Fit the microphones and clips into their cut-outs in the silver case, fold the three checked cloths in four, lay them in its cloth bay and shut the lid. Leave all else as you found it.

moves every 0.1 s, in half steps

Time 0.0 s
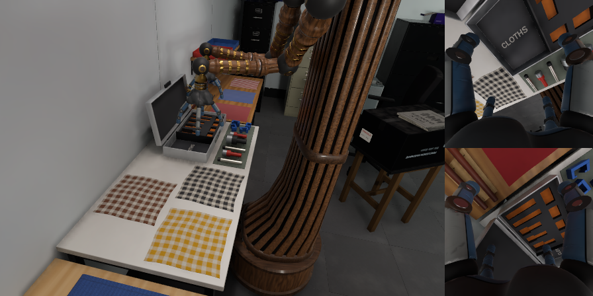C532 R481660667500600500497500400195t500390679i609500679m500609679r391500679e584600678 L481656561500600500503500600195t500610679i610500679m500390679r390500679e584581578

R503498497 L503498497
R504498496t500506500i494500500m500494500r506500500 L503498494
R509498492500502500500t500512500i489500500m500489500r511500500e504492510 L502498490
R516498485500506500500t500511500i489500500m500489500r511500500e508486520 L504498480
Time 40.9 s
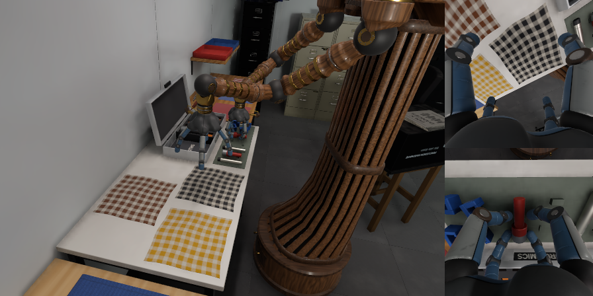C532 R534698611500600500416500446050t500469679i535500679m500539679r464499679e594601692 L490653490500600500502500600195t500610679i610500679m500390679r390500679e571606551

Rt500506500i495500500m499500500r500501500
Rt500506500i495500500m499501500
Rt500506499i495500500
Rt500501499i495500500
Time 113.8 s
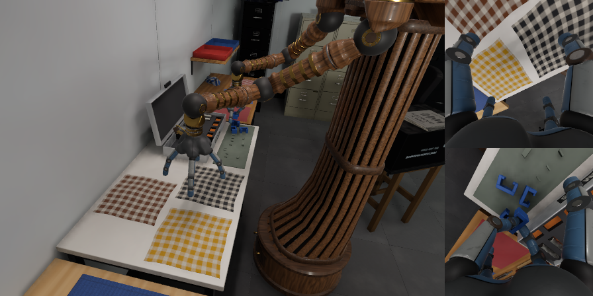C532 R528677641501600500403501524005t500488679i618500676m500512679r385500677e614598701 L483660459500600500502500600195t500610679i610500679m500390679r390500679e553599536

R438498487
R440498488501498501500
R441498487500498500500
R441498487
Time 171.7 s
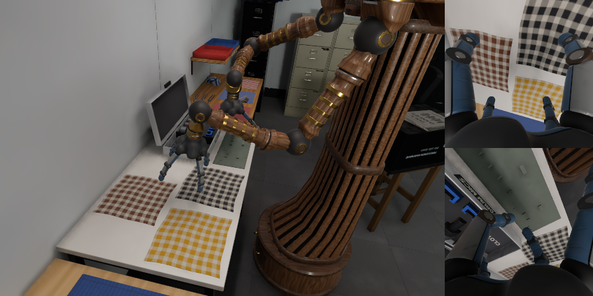C532 R521671572500600500498500400030t500475679i646500658m500525679r354500658e551582670 L473670480480597512577508564195t500610679i610500679m500390679r390500679e586634485

L526524618534516498500e520508484
L535522620537514496500e520508487
L545520622536512491500e520508487
L551514619537514490500e519506488
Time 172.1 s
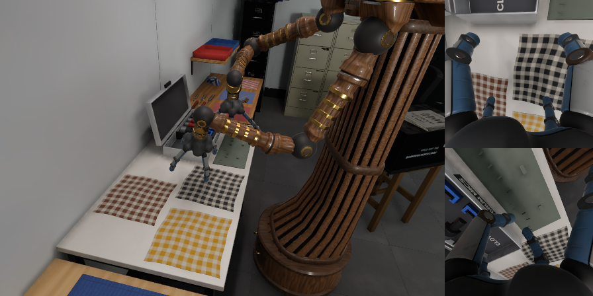C532 R521671572500600500498500400030t500475679i646500658m500525679r354500658e551582670 L481676508486592536583490555195t500610679i610500679m500390679r390500679e592637482

L551504614534514490500e515504489
L544494603531516493500e506500486
L534484589527518497500e495496480
L517474569520522504500e482490475
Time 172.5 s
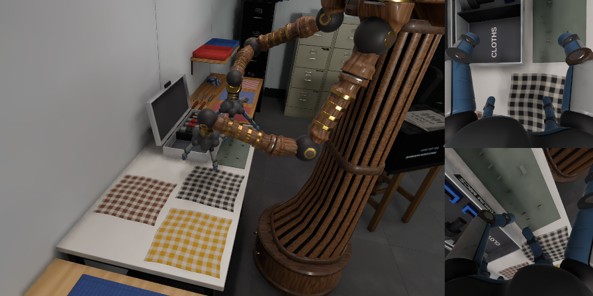C532 R521671572500600500498500400030t500475679i646500658m500525679r354500658e551582670 L491675532497582557588475541195t500610679i610500679m500390679r390500679e595638480

L500466550511526512500e469484466
L483460529504528519500e458478457
L471460510498530524500e451470450
L466462496493530528500e450466446
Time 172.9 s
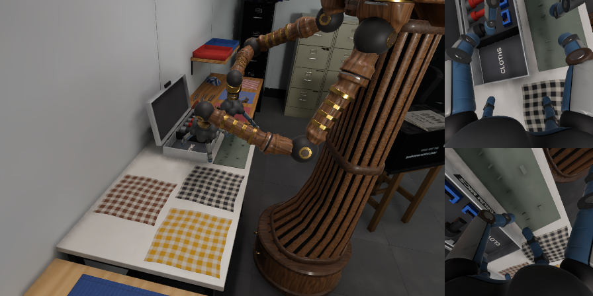C532 R521671572500600500498500400030t500475679i646500658m500525679r354500658e551582670 L488668540499581559597486521195t500610679i610500679m500390679r390500679e587634471

L467468485489530529500e452464446
L468474478488528528500e457462448
L471478475485528525500e459460448
L476484471484526523500e462460448
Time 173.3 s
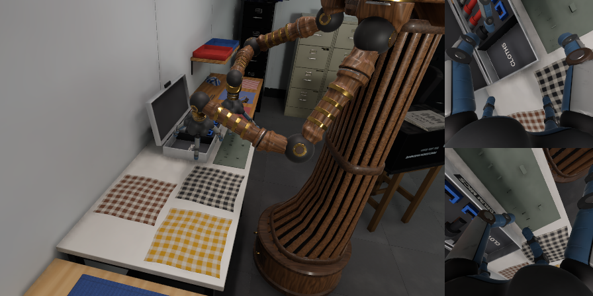C532 R521671572500600500498500400030t500475679i646500658m500525679r354500658e551582670 L481662535494586551600508498195t500610679i610500679m500390679r390500679e579626460

L481490468484526521500e466460449
L484492465485526519500e469460449
L490496463484526518500e472460449
L494500462482526516500e475458452
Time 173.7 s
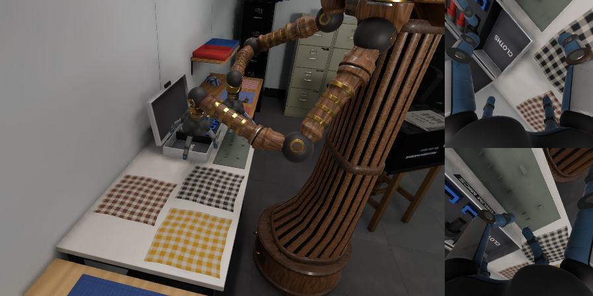C532 R521671572500600500498500400030t500475679i646500658m500525679r354500658e551582670 L476661527490590542595521476195t500610679i610500679m500390679r390500679e573618448

L500502462483528514500e478458455
L506504462481530512500e482458457
L514506465481532512500e483460458
L522506468480534511500e487462460
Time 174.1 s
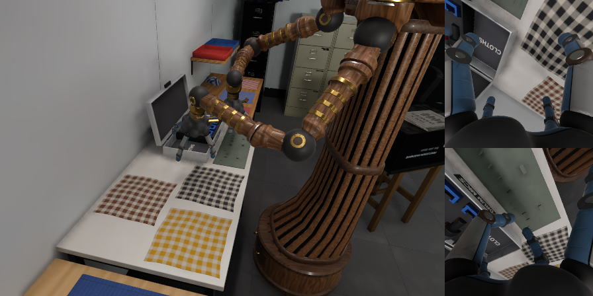C532 R521671572500600500498500400030t500475679i646500658m500525679r354500658e551582670 L477663519489594531584526452195t500610679i610500679m500390679r390500679e571609438

L534508471480536508500e490464463
L540508479481538506500e491466467
L546510482481540504500e493468471
L551508488483540502500e494472476
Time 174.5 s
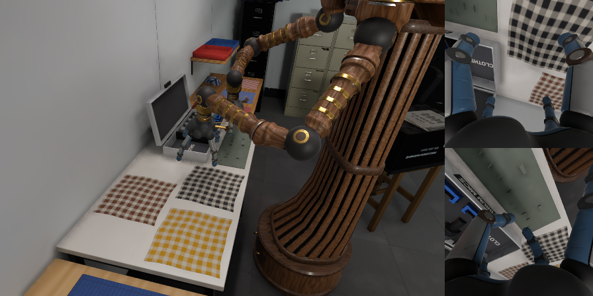C532 R521671572500600500498500400030t500475679i646500658m500525679r354500658e551582670 L485666513490597520564522426195t500610679i610500679m500390679r390500679e570602429

L557508491484538501500e495476477
L558508492486538500500e495478480
L558508495487536498500e496480484
L558508495487534498500
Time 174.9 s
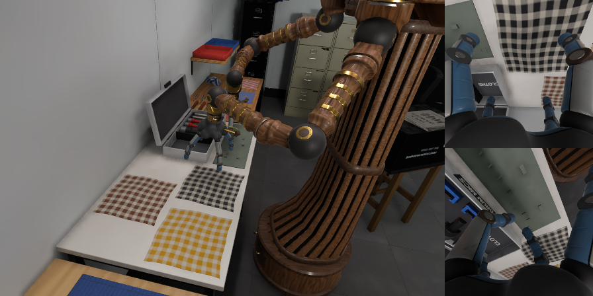C532 R521671572500600500498500400030t500475679i646500658m500525679r354500658e551582670 L498668511493599512539513409195t500610679i610500679m500390679r390500679e571598424

L555508495489532497500
L553506495490530495500
L551504496492528497500
L545504496492524497500
